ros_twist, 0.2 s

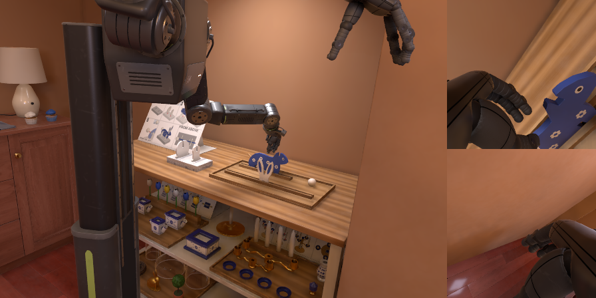R 441 -229 531, 0 0 -100, 100 0 0, 81, tips 13 -10 103, 18 89 104, 3 90 105, -11 90 102, -24 88 86. L 342 611 115, -22 11 -97, -49 -87 1, 22, tips 12 -22 104, 20 -57 105, 5 -56 105, -8 -34 56, -18 -33 50. Base. Camera 287 -788 532, -10 95 -29, 99 12 5

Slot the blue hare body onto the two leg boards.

right_twist: {linear: {x: 0.000, y: 0.000, z: 0.000}, angular: {x: 0.00, y: 0.00, z: 0.00}}
right_gripper: {position: 0.081}
right_thumb: {thumb_x: 0.000, thumb_y: 0.000, thumb_z: 0.000}
right_index: {index_x: 0.000, index_y: 0.000, index_z: 0.000}
right_middle: {middle_x: 0.000, middle_y: 0.000, middle_z: 0.000}
right_ring: {ring_x: 0.000, ring_y: 0.000, ring_z: 0.000}
right_little: {little_x: 0.000, little_y: 0.000, little_z: 0.000}
left_twist: {linear: {x: -0.008, y: 0.004, z: -0.039}, angular: {x: 0.00, y: 0.00, z: 0.00}}
left_gripper: {position: 0.021}
left_thumb: {thumb_x: 0.000, thumb_y: 0.000, thumb_z: 0.000}
left_index: {index_x: 0.000, index_y: 0.000, index_z: 0.000}
left_middle: {middle_x: 0.000, middle_y: 0.000, middle_z: 0.000}
left_ring: {ring_x: 0.000, ring_y: 0.000, ring_z: 0.000}
left_little: {little_x: 0.000, little_y: 0.000, little_z: 0.000}
cmd_vel: {linear: {x: 0.000, y: 0.000}, angular: {z: 0.00}}
